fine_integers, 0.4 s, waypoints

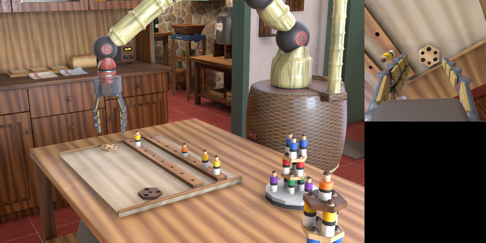R 760 -1 96, -1 1 -100, 96 -28 -1, 74. Base. Camera 982 1478 537, -30 -91 -28, -95 32 -2
76041,-121,9582,-25010,-18814,6,7360,0,0,0

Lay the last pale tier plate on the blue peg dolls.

76828,-1140,7425,-25084,-18882,-67,7361,20,8,0
